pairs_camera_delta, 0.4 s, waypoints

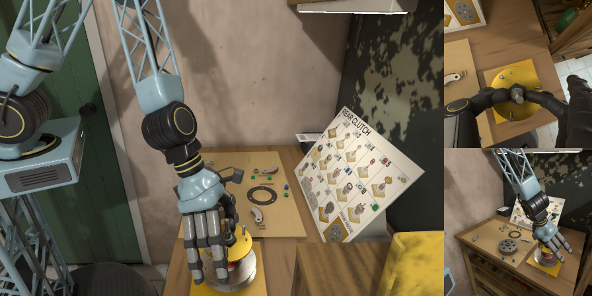R 12 202 591, 42 88 23, -35 39 -85, 30, tips 0 -29 158, 30 103 173, 0 24 159, -30 99 175. Camera 570, -4 -89 -46

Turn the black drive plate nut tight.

position x=-2 y=-1 z=+0 rotation rx=-0.4 ry=-6.9 rz=-3.5 grip=+6 thumb thumb_x=+0 thumb_y=-3 thumb_z=+0 index index_x=+0 index_y=+0 index_z=+0 middle middle_x=+0 middle_y=+4 middle_z=+0 ring ring_x=+0 ring_y=+0 ring_z=+0
